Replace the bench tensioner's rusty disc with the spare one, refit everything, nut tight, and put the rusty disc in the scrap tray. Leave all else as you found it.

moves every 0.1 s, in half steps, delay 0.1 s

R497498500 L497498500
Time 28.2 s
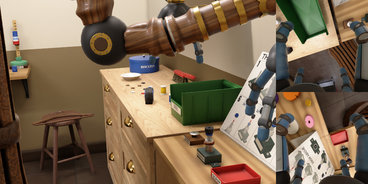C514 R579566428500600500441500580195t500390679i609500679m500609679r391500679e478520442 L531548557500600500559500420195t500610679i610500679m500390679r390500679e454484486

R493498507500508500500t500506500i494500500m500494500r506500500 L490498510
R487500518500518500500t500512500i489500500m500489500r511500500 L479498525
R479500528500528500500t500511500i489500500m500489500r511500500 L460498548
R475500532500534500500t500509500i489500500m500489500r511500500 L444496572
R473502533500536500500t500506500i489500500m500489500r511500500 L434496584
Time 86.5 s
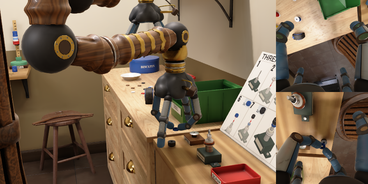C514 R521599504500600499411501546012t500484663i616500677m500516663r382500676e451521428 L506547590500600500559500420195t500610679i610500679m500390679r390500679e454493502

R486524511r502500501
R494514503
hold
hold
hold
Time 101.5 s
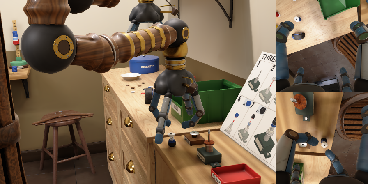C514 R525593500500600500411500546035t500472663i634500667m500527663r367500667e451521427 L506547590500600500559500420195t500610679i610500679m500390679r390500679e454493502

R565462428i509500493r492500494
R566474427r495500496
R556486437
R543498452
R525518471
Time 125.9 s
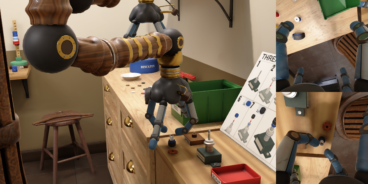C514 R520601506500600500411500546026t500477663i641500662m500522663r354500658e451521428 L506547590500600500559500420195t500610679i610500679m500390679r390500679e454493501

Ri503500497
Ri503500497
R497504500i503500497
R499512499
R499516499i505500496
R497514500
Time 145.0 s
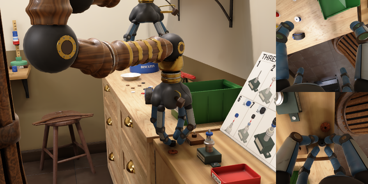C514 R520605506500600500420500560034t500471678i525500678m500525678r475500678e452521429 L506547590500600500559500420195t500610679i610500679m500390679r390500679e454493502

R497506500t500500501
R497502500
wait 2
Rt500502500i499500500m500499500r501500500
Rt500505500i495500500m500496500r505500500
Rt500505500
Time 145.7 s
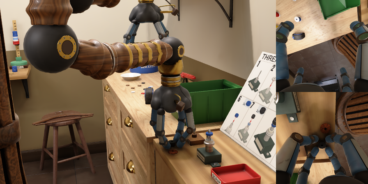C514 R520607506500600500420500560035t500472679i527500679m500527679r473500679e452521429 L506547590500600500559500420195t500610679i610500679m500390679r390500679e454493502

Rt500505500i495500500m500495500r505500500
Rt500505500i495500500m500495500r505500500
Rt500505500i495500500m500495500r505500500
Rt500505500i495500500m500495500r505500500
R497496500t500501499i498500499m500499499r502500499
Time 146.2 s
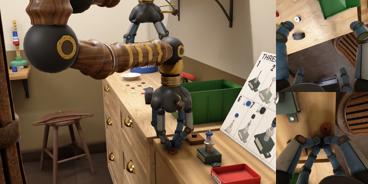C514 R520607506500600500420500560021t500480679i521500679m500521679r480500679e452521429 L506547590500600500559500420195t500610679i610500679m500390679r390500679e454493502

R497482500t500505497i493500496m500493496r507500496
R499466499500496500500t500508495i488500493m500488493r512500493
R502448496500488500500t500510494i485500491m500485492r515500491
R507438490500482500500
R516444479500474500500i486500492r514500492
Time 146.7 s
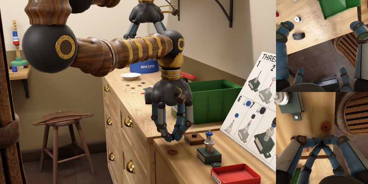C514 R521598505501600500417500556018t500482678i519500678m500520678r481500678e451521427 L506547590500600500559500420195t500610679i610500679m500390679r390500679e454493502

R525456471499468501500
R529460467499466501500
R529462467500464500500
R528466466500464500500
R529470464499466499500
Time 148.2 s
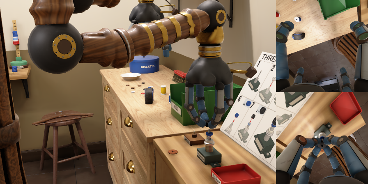C514 R544583479500600500404500473018t500482678i519500678m500520678r482500678e454521426 L506547590500600500559500420195t500610679i610500679m500390679r390500679e454493502

hold
hold
R499502501
R499504501
R499506501
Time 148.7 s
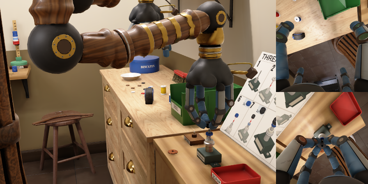C514 R544583479500600500404500473018t500482678i519500678m500520678r482500678e454521426 L506547590500600500559500420195t500610679i610500679m500390679r390500679e454493502

R499506501
R497506500
R497506500
hold
hold
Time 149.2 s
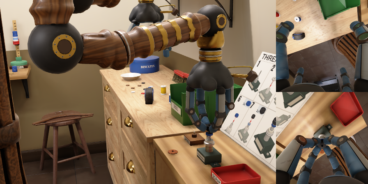C514 R544585479500600500404500473018t500482678i519500678m500520678r482500678e454521426 L506547590500600500559500420195t500610679i610500679m500390679r390500679e454493502

hold
R497500500t500511494i482500490m500481489r518499490
R497502500t500512493i481500489m500480488r519499489
R499502501
R499502501500508500500
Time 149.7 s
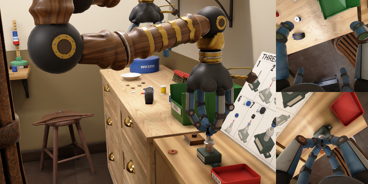C514 R544586479500600500404500473017t500482678i519500678m500519678r482500678e454521426 L506547590500600500559500420195t500610679i610500679m500390679r390500679e454493502

R499502501500544500500
R499500501500580500500
R499500501500596500500
R499502501500600500500
R499500501501600499500
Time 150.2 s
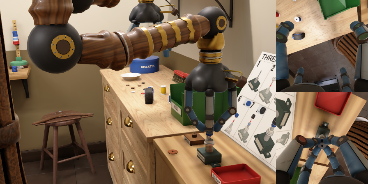C514 R544586479500600500405500532017t500482678i519500678m501519678r482500678e454521428 L506547590500600500559500420195t500610679i610500679m500390679r390500679e454493502

R499500501501600499500
R499502501500598500500
R499500501500598500500
R499500501500596500500
R499502501500596500500i480502489m498481490
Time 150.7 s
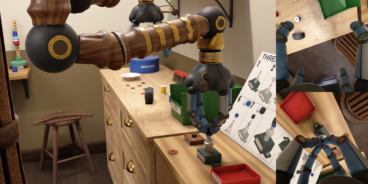C514 R544586479500600500469500595017t500482678i519499678m501519678r482500678e452521430 L506547590500600500559500420195t500610679i610500679m500390679r390500679e454493502

R499500501500596500500
R499500501500596500500
R499502501501594499500
R499502501501594499500
R499502501500596500500
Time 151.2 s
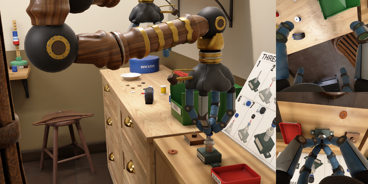C514 R544586479500600500562500579017t500482678i519500678m500518678r482499678e451521432 L506547590500600500559500420195t500610679i610500679m500390679r390500679e454493502

R500502503500596500500
R499502501500596500500
R499502501501596499500
R499502501501596499500
R499502501500594500500
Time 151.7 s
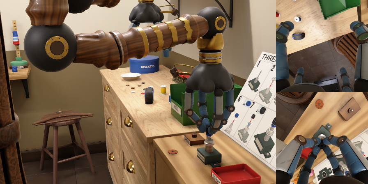C514 R544586479500600500600500509017t500481678i518500678m499518678r482499678e450521434 L506547590500600500559500420195t500610679i610500679m500390679r390500679e454493502

R499502501500594500500
R499502501500596500500
R499502501501596499500t500513493i482501489m501482489r519501489
R499502501501596499500
R499502501500596500500
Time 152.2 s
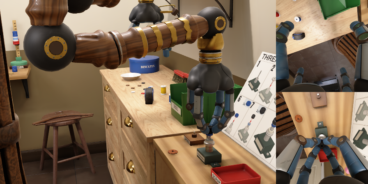C514 R544586479500600500569500428017t500482678i518500678m499518678r481499678e450521436 L506547590500600500559500420195t500610679i610500679m500390679r390500679e454493502

R499502501500596500500
R499502501500596500500
R499502501501594499500
R499502501500594497500
R499502501499578499500
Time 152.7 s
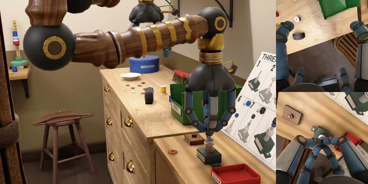C514 R544586479500600500486500401017t500482678i518500678m500519678r481500678e449521437 L506547590500600500559500420195t500610679i610500679m500390679r390500679e454493502

R499502501500540500500
hold
Rt500512494i481499490m500480489r520500489
hold
Rt500507496i489500494m500489494r511500494
Rt500501499i499500499m500499499r501500499
Rt500499500i501500500m500501500r499500500
Rt500498500i501500500m500501500r499500500
R497502500500498500500t500498500i502500500m500501500r498500500
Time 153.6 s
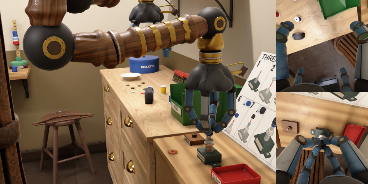C514 R544586480500600500461500408021t500481678i520501678m500521678r479501678e448521438 L506547590500600500559500420195t500610679i610500679m500390679r390500679e454493502

R497500500t500497500i503500500m500502500r498500500
R497498500500480500500t500494500i506500500m500506500r494500500
R497498500500444500500t500494500i506500500m500506500
R497498500500416500500m500504500
R497498500500406500500t500498501
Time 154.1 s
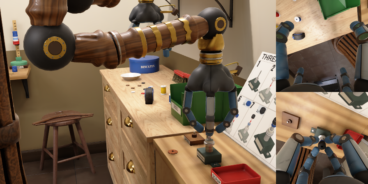C514 R544587479500600500489500401033t500474678i525501678m500527678r474500678e449521438 L506547590500600500559500420195t500610679i610500679m500390679r390500679e454493502

R497498500500406500500i501500501
R497498500500406500500
R497498500500406500500
R497500503500406500500
R497500500500406500500
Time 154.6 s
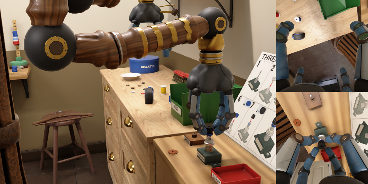C514 R544587479500600500571500429035t500473679i527501679m500527678r473500679e450521436 L506547590500600500559500420195t500610679i610500679m500390679r390500679e454493502

R497498500500406500500
R497498500500406500500
R497498500500406500500
R497498500500406500500
R497498503500406500500
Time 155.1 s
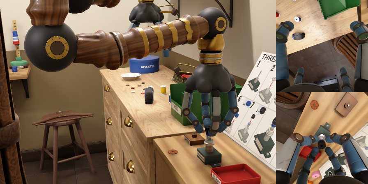C514 R544587479500600500599500512035t500473679i527501679m500527678r473500679e450521434 L506547590500600500559500420195t500610679i610500679m500390679r390500679e454493502

R497498500500406500500
R497498500500406500500
R497498500500406500500
R497498500500406500500
R499500501500406500500
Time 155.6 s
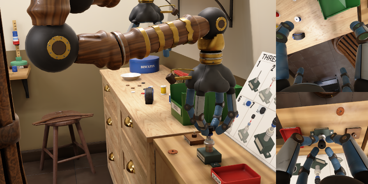C514 R544587479500600500553500585035t500473679i527501679m500527678r473500679e451521432 L506547590500600500559500420195t500610679i610500679m500390679r390500679e454493502

R499500501501406499500
R497498500501406499500
R496498498499404499500
R496498501499402499500
R499498501500402500500
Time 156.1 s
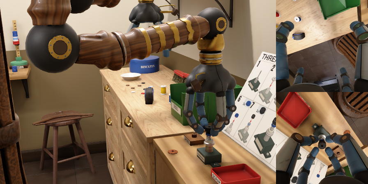C514 R544587479500600500465500594035t500473679i527501679m500527678r473500679e452521430 L506547590500600500559500420195t500610679i610500679m500390679r390500679e454493502

R499498501500402500500
R497498500500402500500
R497498500500402500500
R497498500501402499500
R497498500501402499500
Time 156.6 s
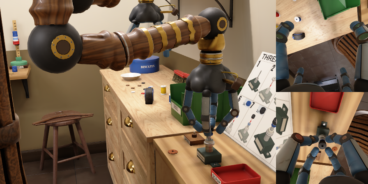C514 R544587479499600500404499528035t500473679i527501679m500527678r473500679e454521429 L506547590500600500559500420195t500610679i610500679m500390679r390500679e454493502

R497498500499406499500
R497498500499440499500
R497498500500478500500
hold
hold
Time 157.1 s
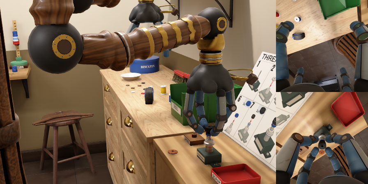C514 R544587479500600500404500472035t500473679i527501679m500527678r473500679e454521427 L506547590500600500559500420195t500610679i610500679m500390679r390500679e454493502

Rt500503500i497499500m500499500r502500500
Rt500505500i495499500m500496500r505500500
R497498500501502499500t500505500i494500500
R496496501t500505500i494500500m500496500r505500500
R496496501500502500500t500505500i494500500m500496500r505500500
R497498500500508500500t500505500i494500499m500496500r505500500
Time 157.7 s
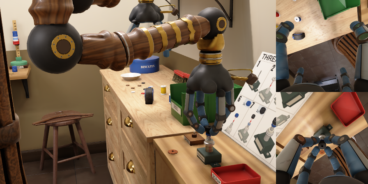C514 R544587479500600500404500473026t500479679i522500679m500524679r477500679e454521426 L506547590500600500559500420195t500610679i610500679m500390679r390500679e454493502

R497498500500542500500t500501499i499500499m500495500r505500500
R496498501500580500500t500500499m500495500r501499500
R497498500500596500500t500507497i490500495m500494497r507499496
R497498500500598500500t500513494i482501491m500488493r514500492
R497498500500600500500t500517491i475501486m500482488r521500487
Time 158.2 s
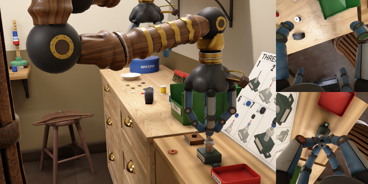C514 R544586479500600500405500532019t500481679i520499679m500520679r481500679e453521428 L506547590500600500559500420195t500610679i610500679m500390679r390500679e454493502

R497498500500600500500i477500487
R496498501500598500500m501482489
R496496501500598500500i478499488
R497496503500598500500
R497498503500598500500
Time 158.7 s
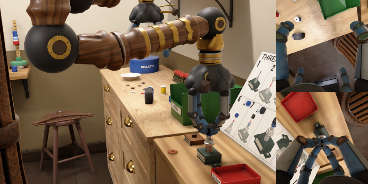C514 R544587479501600500462500592017t500482679i518500679m499519678r482500678e452521430 L506547590500600500559500420195t500610679i610500679m500390679r390500679e454493502

R497498503501598501500
R497496503501598501500
R499498501500596500500
R499498501500594500500
R499496501501594499500
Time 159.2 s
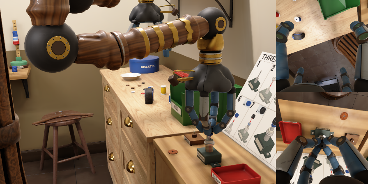C514 R544587479500600500551500586017t500482679i519500679m499519678r482500678e451521432 L506547590500600500559500420195t500610679i610500679m500390679r390500679e454493502

R499498501501594499500
R499498501500594500500
R499498501500594500500
R499498501500594500500
R499498501500594500500
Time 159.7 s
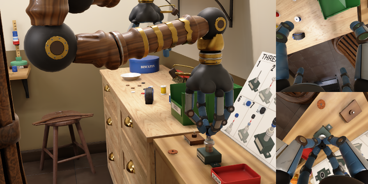C514 R544587479500600500600500505017t500482679i518500679m499519678r482500678e450521434 L506547590500600500559500420195t500610679i610500679m500390679r390500679e454493502

R499498501499594499500i478498488m502482490
R499498501500594497500
R497498500501594499500
R497498500500594500500
R499498499500596500500
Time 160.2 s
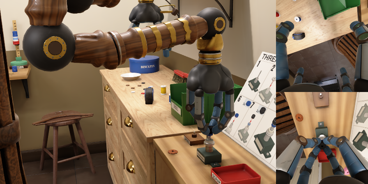C514 R544587479500600500573500431017t500482679i518500679m499519678r482500678e449521436 L506547590500600500559500420195t500610679i610500679m500390679r390500679e454493502

R499498499500596500500
R497498500500594500500
R497498500499594499500
R497498500499594499500
R497498500500570500500
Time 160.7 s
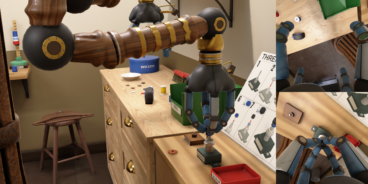C514 R544587479500600500491500400017t500482679i518500679m499519678r482500678e448521438 L506547590500600500559500420195t500610679i610500679m500390679r390500679e454493502

R497498500500530500500
R497498500500506500500
Rt500513493i481498489m502485491r517499490
Rt500510495i485498492m502488494r513499493
Rt500505498i493499497m501494497r507500497
Rt500500499i499500500m499500500r501500500
R497498500500498500500t500499500i501500500m500501500r499500500
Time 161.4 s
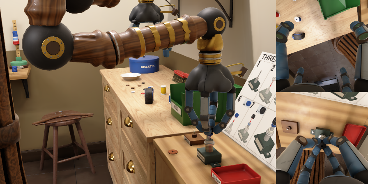C514 R544587479500600500460500408018t500482679i519500680m499520678r481500679e448521438 L506547590500600500559500420195t500610679i610500679m500390679r390500679e454493501

Rt500499499i501500499m500501499r499500499
R497498500500498500500t500499499i502500499m500502499r498500499
Rt500497499i503500499m500503499r497500499
R497498500500474500500t500492500i508500500m501508501r493500500
R497498500500436500500t500493500i506500500m501506501
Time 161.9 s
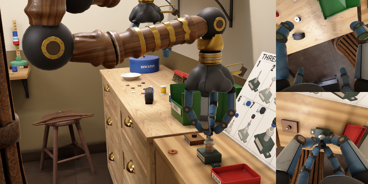C514 R544587479500600500462500408024t500479679i522500679m499522678r479500678e448521438 L506547590500600500559500420195t500610679i610500679m500390679r390500679e454493502

R499498501500412500500t500496500m501503501r496500501
R499498501500406500500
R497498500500406500500
R497500500499406499500
R497500500500406500500
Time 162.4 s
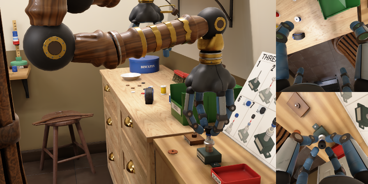C514 R544587479500600500545500411035t500472679i527500679m500527679r473500679e449521436 L506547590500600500559500420195t500610679i610500679m500390679r390500679e454493502

R497498500500406500500
R497498500500406500500
R497498500500406500500
R497498500500406500500
R499498501500406500500
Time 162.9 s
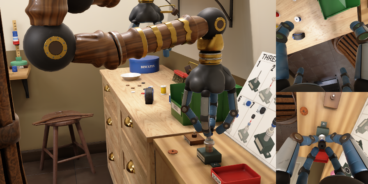C514 R544587479500600500596500471035t500472679i528500679m500527679r473500679e449521435 L506547590500600500559500420195t500610679i610500679m500390679r390500679e454493502

R499498501500406500500
R497498500500406500500
R497498500500406500500
R496498501500406500500
R497498500499406499500
